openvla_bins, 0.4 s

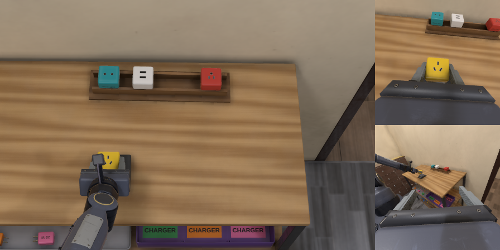R 514 276 1220, -72 -50 48, 69 -58 43, 110. L -192 91 1519, -3 -43 90, 100 1 4, 53. Base. Camera 2265, 4 -41 -91

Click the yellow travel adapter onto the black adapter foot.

128 128 128 128 128 128 255 128 130 133 128 128 128 101 128 128 128
